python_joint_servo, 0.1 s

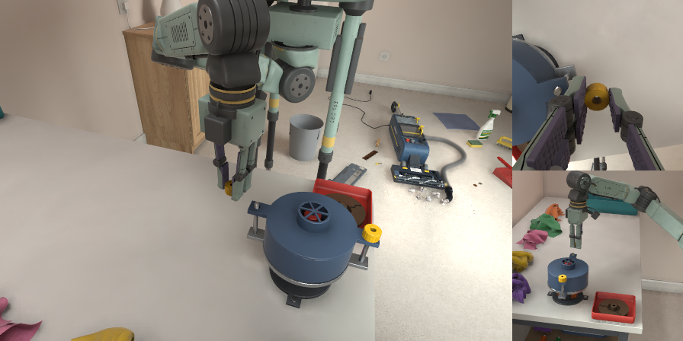R joints 45 109 -73 89 -70 107 -119, 732 22 167, 0 -1 -100, -19 -98 1, 23. Torso joints 515. Base. Camera 1104 176 489, -77 -23 -59, -32 95 4
arm.servo_j([0.792, 1.905, -1.275, 1.560, -1.227, 1.860, -2.083])
arm.gripper.move(0.023)
torso.move(0.515)
base.move(0.000, 0.000, 0.000)

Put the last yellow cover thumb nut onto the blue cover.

arm.servo_j([0.708, 1.902, -1.267, 1.523, -1.240, 1.874, -2.438])
arm.gripper.move(0.019)
